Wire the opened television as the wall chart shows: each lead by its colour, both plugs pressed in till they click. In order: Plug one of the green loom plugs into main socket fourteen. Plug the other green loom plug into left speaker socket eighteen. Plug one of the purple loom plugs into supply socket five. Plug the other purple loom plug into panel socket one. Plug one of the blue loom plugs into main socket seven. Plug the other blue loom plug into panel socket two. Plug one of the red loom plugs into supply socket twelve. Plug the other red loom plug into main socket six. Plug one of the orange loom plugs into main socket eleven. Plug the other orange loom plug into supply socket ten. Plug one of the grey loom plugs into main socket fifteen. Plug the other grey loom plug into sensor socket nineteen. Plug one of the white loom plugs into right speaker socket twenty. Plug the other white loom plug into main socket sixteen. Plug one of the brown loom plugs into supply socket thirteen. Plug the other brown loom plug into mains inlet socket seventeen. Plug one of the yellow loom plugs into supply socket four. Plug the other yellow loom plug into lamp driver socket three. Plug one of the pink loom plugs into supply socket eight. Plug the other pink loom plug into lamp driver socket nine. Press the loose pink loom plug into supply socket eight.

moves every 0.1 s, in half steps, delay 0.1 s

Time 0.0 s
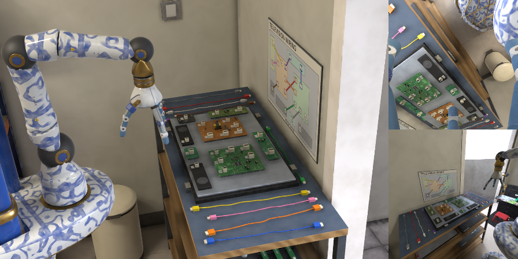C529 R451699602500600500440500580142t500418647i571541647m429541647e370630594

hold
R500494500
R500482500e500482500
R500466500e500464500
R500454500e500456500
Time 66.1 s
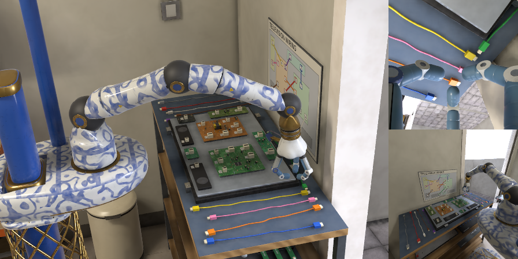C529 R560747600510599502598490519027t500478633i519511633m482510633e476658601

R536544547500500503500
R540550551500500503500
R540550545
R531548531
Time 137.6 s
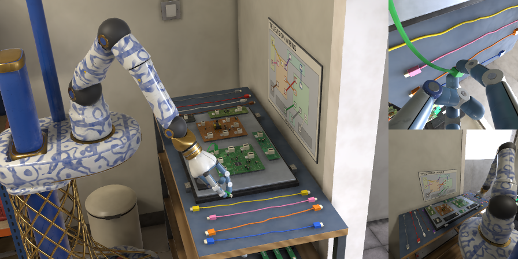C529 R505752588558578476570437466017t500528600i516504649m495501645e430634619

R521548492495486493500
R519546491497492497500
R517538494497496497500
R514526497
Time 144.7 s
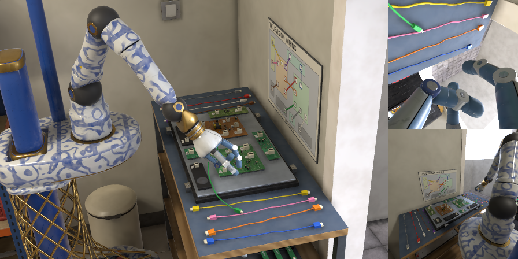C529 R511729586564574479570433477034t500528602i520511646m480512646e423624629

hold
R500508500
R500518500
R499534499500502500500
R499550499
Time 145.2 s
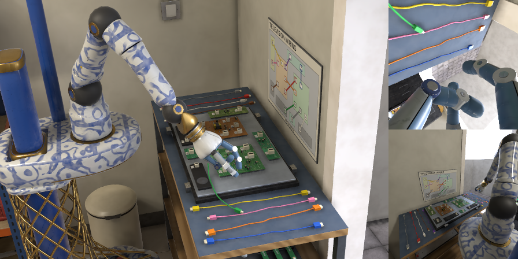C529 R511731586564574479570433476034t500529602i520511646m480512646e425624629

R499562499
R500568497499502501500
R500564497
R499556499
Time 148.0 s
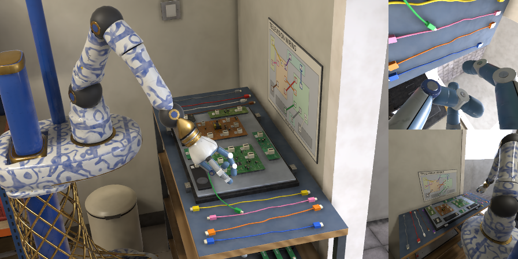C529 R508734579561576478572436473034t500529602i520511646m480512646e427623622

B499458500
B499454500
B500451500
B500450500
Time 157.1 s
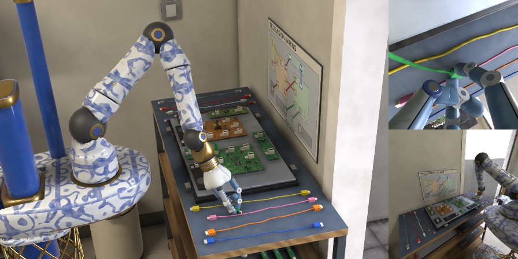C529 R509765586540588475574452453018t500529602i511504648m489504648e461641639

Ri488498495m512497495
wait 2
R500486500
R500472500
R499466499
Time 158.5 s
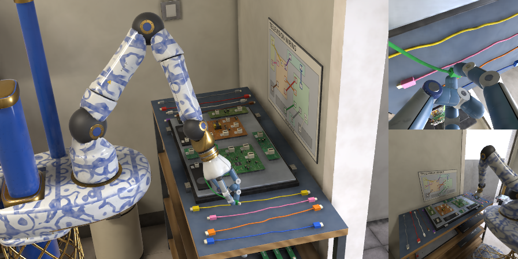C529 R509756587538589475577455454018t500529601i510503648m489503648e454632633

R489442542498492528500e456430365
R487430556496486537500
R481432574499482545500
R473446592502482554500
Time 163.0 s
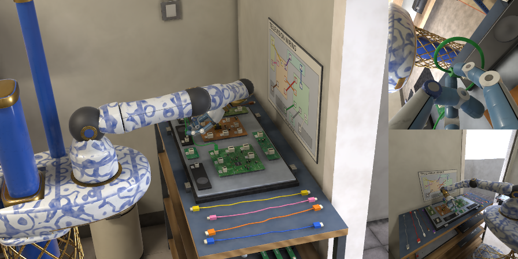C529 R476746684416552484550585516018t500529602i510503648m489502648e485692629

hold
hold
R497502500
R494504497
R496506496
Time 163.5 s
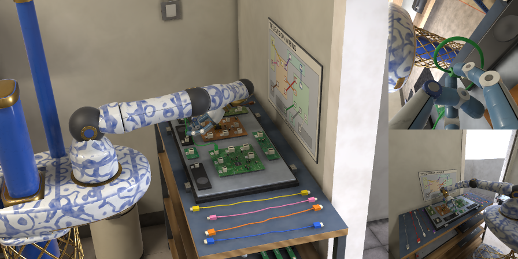C529 R476747684416552483550585516018t500529601i510503648m489502648e485692629

R498504496
R498504496
R497504497
R499506499
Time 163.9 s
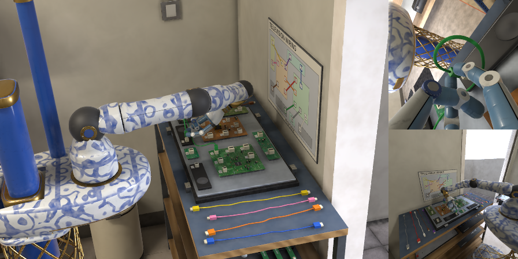C529 R475748684416552483550585516017t500529602i511502648m490502648e486692628

R499506499
R499506499
R500506500
hold
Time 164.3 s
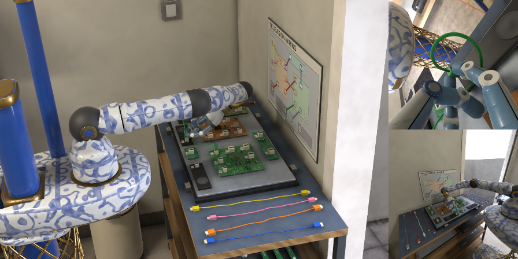C529 R475749683416552484550585516017t500529601i511501648m490500647e486693628

hold
hold
R499502499501500490500
R499502499502500480500
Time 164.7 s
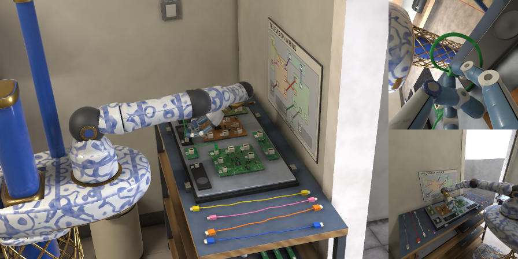C529 R475749684417553484551585516017t500529601i511500647m490499647e486693628

R497500497506500470500
R496500499508502459500
R496500499509502451500
R496500499509502449500
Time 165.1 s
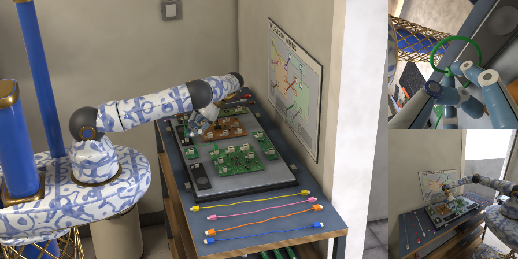C529 R475749684433573487571568518017t500529602i511499647m490498647e487682621

R496498499509502449500e481408464
R494498497512502449500
R494498497511502450500
R494500497509502451500
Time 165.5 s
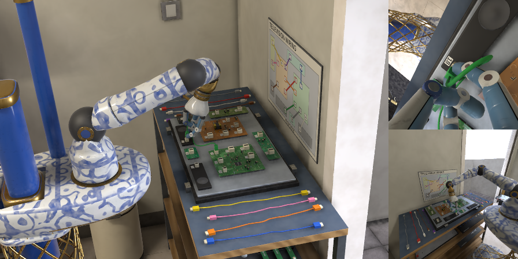C529 R474750683467594494592534521017t500529601i510501648m490500647e483663613

R494502497509502454500
R493500499508502459500
R496502499506500470500
R497502500503500481500
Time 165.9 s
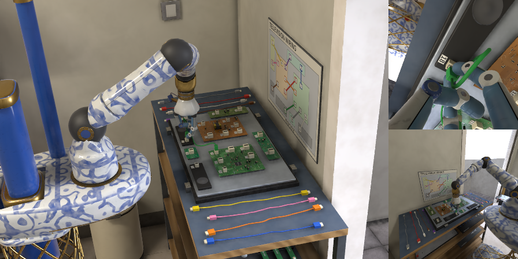C529 R474750683501600500598499521017t500529601i511501648m490499647e473644614

R501502499500500497500
R503502500498500511500
hold
R503502500499500504500
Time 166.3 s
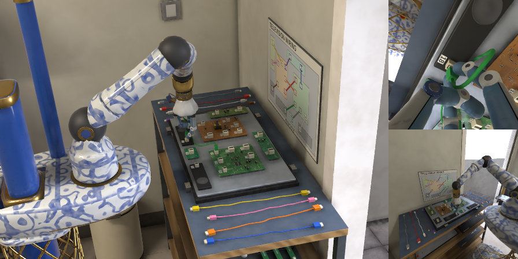C529 R474751683499600500598501521017t500529601i511502648m490499647e474644614

hold
hold
Rt500498505
Rt500488521
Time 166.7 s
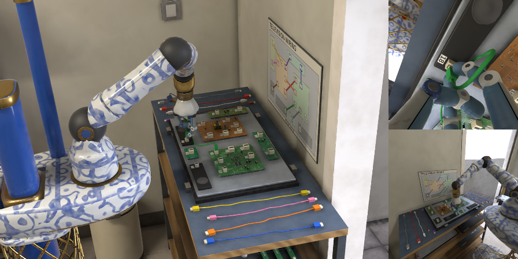C529 R474750683499600500598501521017t500529601i511502648m490499647e474645614

Rt500488521
hold
Rt500496505
hold
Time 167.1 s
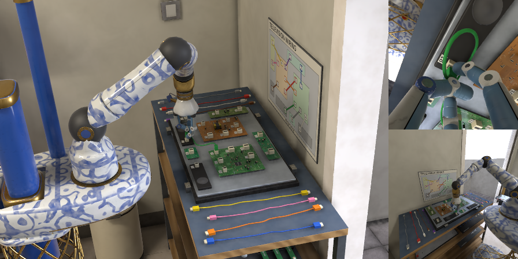C529 R474750683498600500598501521010t500519621i511501648m490499647e474645614

hold
hold
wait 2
R500504500501492501500
R500506500501486501500
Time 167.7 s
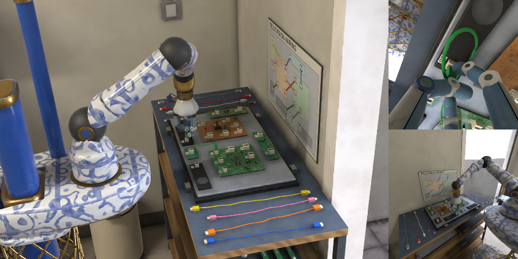C529 R474750683498600500598502522010t500518620i511501648m490499647e474645614

R500508500503490500500
R500510500504498501500
R501510499
R501512499
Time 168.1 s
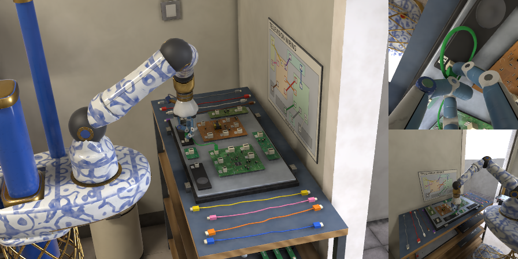C529 R474751683498600503596501527010t500518620i510501648m490499647e475646612

R500512500501494501500
R500512500503488503500
R501514499501490501500
R500514500497498500500
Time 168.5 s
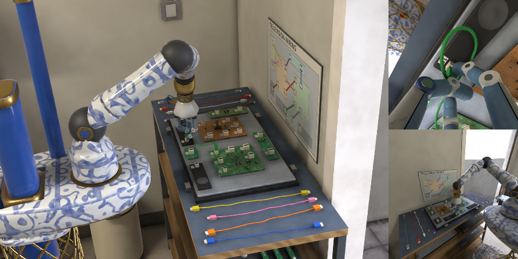C529 R474752683497600504595501532010t500519620i510501648m490499647e475646611

R499512501493506499500
R500512503489512498500
hold
R500514500497500500500
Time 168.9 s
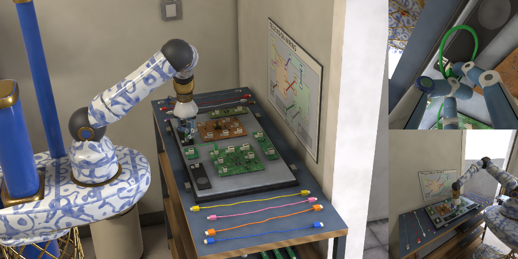C529 R474753683499600499596501527010t500518620i510501647m490499647e475647615

R501514499506494503500
R501516496509492502500
R500516497503496503500t500499503
R500516500496502502500t500499500
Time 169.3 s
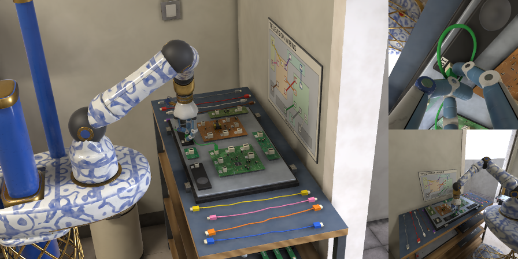C529 R474753683498600503595501531010t500518620i510502647m490499647e476647613

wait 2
R501512499
R501510499t500499501
hold
R501510499
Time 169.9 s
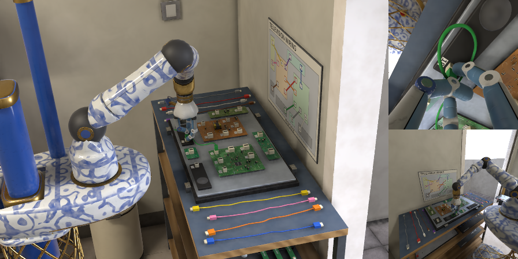C529 R474753683498600502595501530010t500518619i510502647m490499647e475647613

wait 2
Rt500510486i508505500m492505500
hold
Rt500508487m492505500
Rt500503493i508505499m492504499
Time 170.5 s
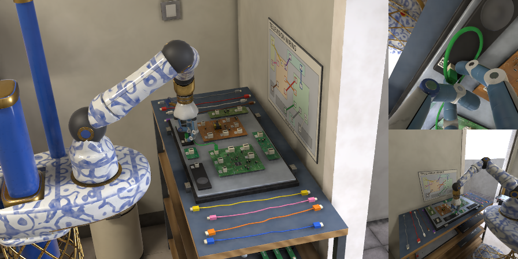C529 R474754683498600501595502530023t500527607i516505647m485502646e476647613

Ri509507500m492508500
Ri506506500m494508500
Ri503505500m497507501
Rm499504501
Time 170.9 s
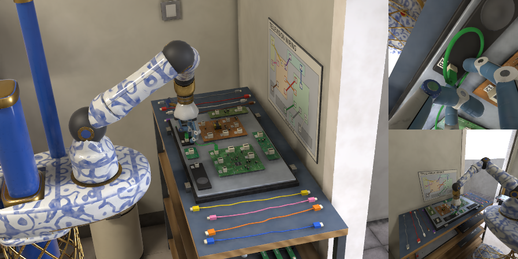C529 R474754683498600501595502530038t500529602i524512647m477511646e476648614

Ri499501500
hold
hold
R504494501
R510486504
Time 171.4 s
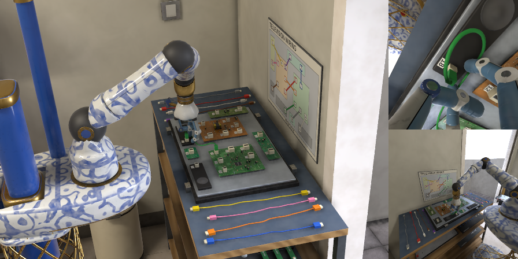C529 R474754683498600501595502530038t500529602i523513647m477513647e476648613

R519472506
R524456509
R526432507
R523414507500498500500
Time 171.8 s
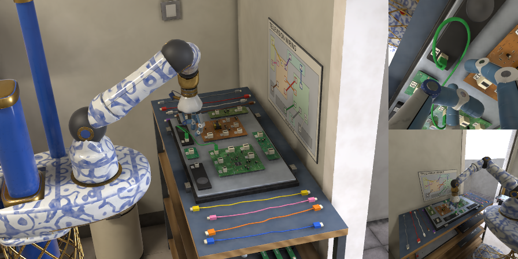C529 R478746685498600501595502530038t500529602i523513647m477513647e475646612

R514406508499490501500
R507404510499480504500
R500420511499470507500
R496440513499466510500
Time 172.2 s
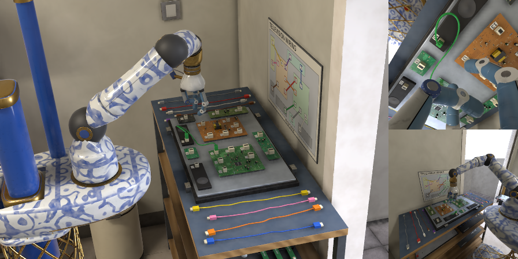C529 R481723687495600501590504544038t500528602i523513647m477513647e472641608

R498464511499472507500
R499480507499480504500
R497492503500490503500
hold
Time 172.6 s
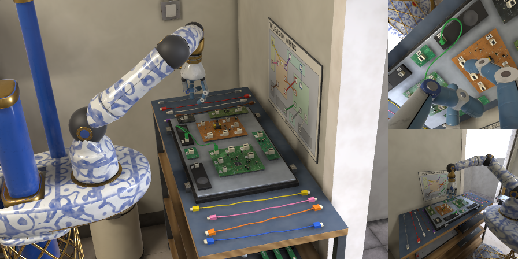C529 R480718688491600500582508557038t500529602i523513647m477513647e473642609

hold
hold
B500506500
B500517500
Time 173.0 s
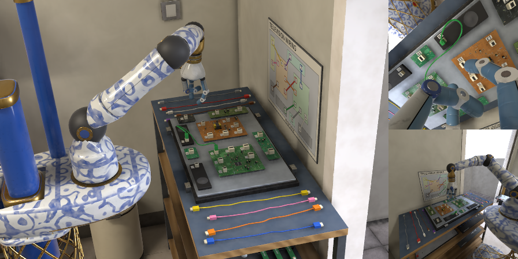C529 R480718689491600500582508557038t500529602i523513647m477513647e473642609

B500528501
B500535501
B500539501
B500539501
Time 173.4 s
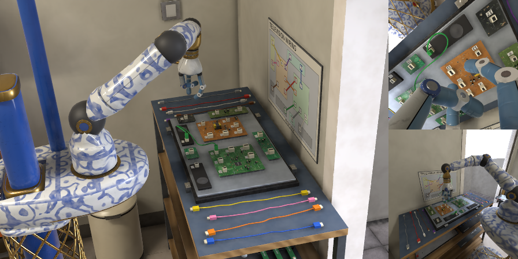C529 R477718704491600500582508557038t500529602i523513647m477513647e469642625

B500536500
B500529500
B500519500
hold
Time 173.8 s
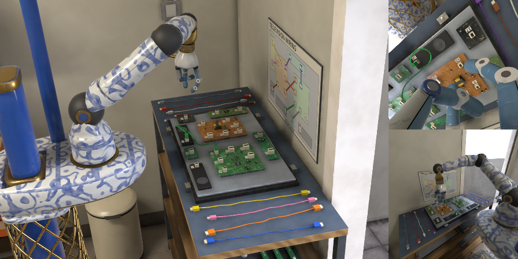C529 R474718716491600499582508557038t500529602i523513647m477513647e467642636

hold
hold
R504496504
R509488508
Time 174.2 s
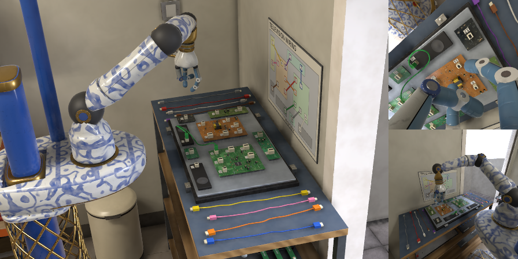C529 R474718717491600500582508557038t500529602i523513647m477513647e467642638

R516476509
R522468512
R525460514
R523458516
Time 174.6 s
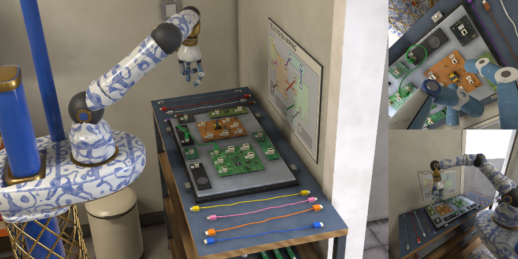C529 R479711720490600500582508557038t500529602i523513647m477513647e467643640

R516466512
R509476505
R504488501
hold
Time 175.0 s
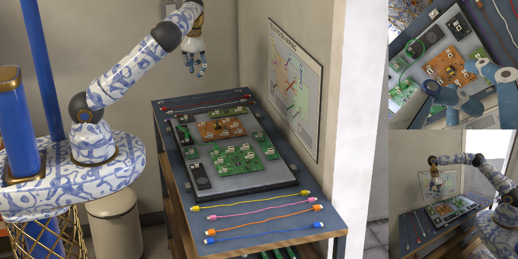C529 R481705721491600500582508557038t500528602i523513647m477513647e466642643

R500500500
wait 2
R503500503501500499500
R509504508503498494500
R518508513508496488500
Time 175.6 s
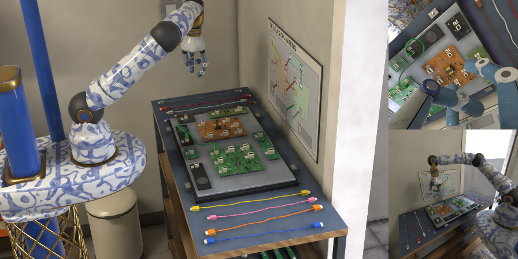C529 R482705722491600500582507557038t500529602i523513647m477513647e466642643

R528508523512494484500e493490499
R537508531516492477500e489486500
R541508541519488471500e490488499
R549504547522484464500e489486498
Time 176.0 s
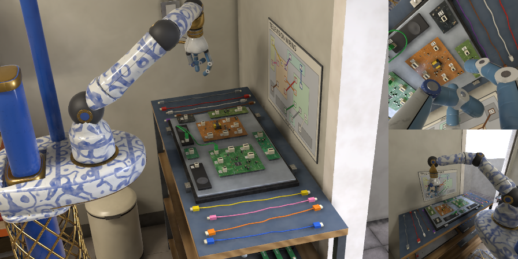C529 R488708727503600508579493561038t500529602i523513647m477513647e465641643

R553496554527478459500e486482498
R551488560528470458500e484480496
R545480566529464453500e481478497
R533472571530456449500e480476495
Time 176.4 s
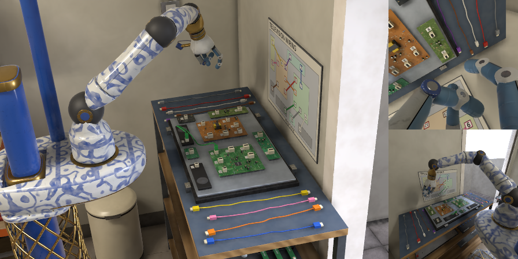C529 R500707739527592528562461568038t500529602i523513647m477513647e462638644

R515464573530448449500e478476494
R492460574529440451500e477476495
R471460573529434453500e477478498
R451462569528432458500e480482504
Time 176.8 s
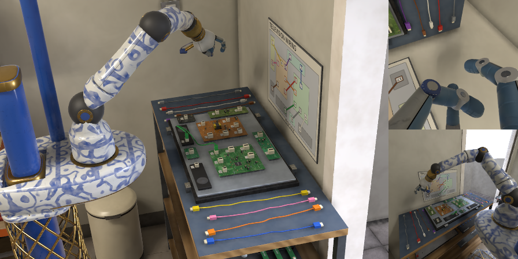C529 R504700756541569560514431571038t500529602i523513647m477513647e458634643

R435466562527428462500e485488511
R426472557527426468500e491496519
R427478550526424475500e497506530
R428490540520426481500e505518542
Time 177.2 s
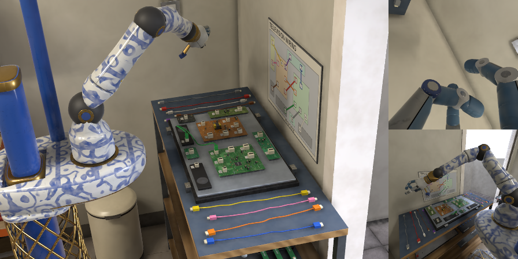C529 R488691773512542590455422543038t500529602i523513647m477513647e455631648

R430504529514428485500e509528552
R431520516505428488500e508534562
R433538499495428490500e504538569
R435552482487428491500e498542574
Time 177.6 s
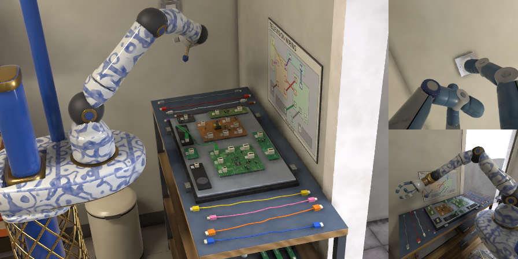C529 R472693778468537587433426506038t500529602i523513647m477513647e455638661

R439560463477430490500e492542574
R447560449468436490500e486538569
R458554437463442490500e483536563
R467546432458446489500e480536560
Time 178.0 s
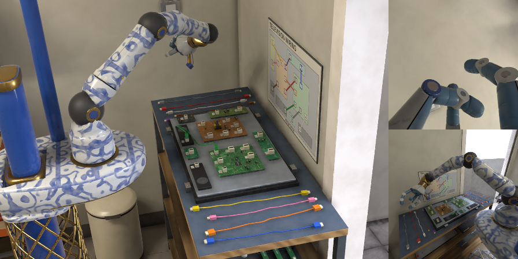C529 R460705770438551559430430486038t500529602i523513647m477513647e454644672

R476536432457452488500e478532556
R485522437458460489500e477530549
R489512444461466489500e479528541
R492506452466472490500e482524535
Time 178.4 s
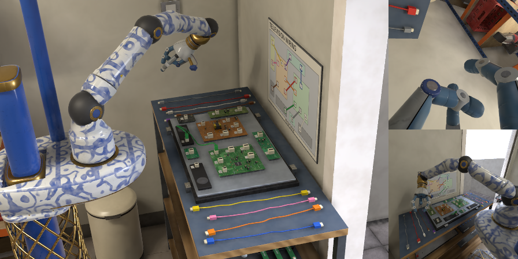C529 R455713754429568518430431482038t500529602i523513647m477513647e449649683

R495500461470480491500e484518529
R497498470476484494500e487518523
R496498483484490496500
R498498493
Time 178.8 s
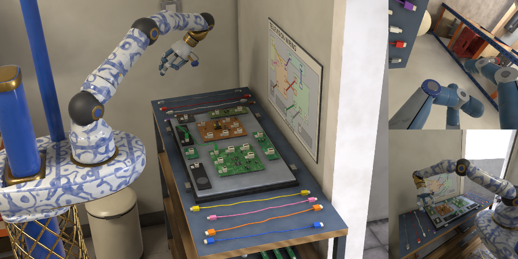C529 R454714745433574491428432486038t500529602i523513647m477513647e445653688

hold
hold
hold
R500506500
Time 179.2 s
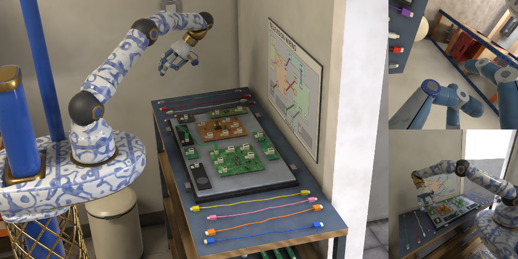C529 R454714744433574488428432486038t500529602i523513647m477513647e445654689

R501518501
R503534503
R502546504
R502558504
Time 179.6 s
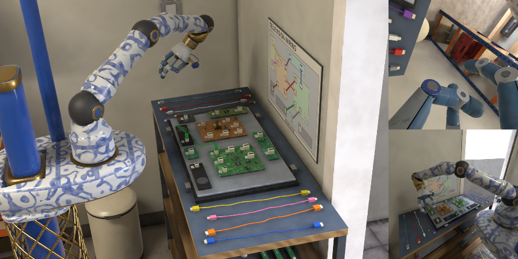C529 R454718744433574488428432486038t500529602i523513647m477513647e446656690

R503570506
R505572507
R505572507
R503572506501500499500
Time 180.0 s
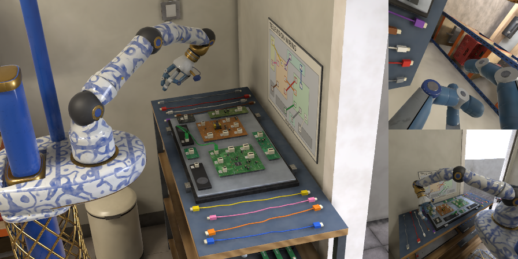C529 R455733745433573487428432486038t500528602i523513647m477513647e448663692

R503570506
R504562504e505542513
R504552504e502538510
R502536504e499526507
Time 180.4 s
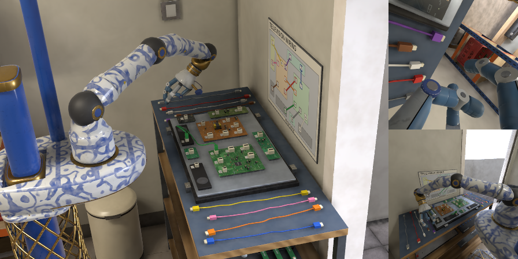C529 R456748746433573487428432486038t500529602i523513647m477513647e450674695

R500522503
R500510500
hold
hold
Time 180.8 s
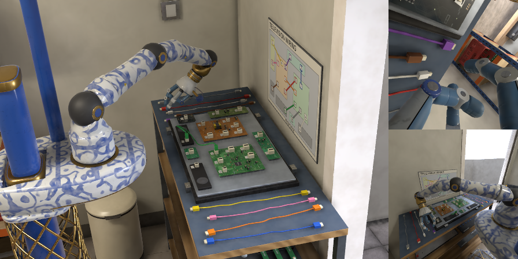C529 R456754747433574488428432486038t500529602i523513647m477513647e450678696

hold
R500500500
Ri491495500m508496500
Ri491495501m509496501
Ri491495500m509495500
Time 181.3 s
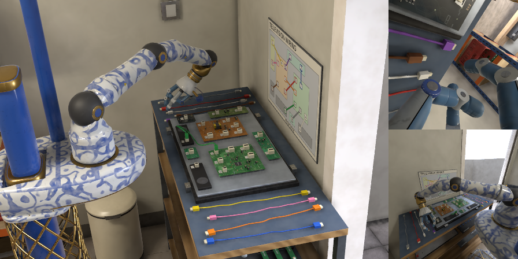C529 R456754747434574488428432486034t500528602i520511647m479511647e450678696

Ri492496499m509495499
hold
hold
hold
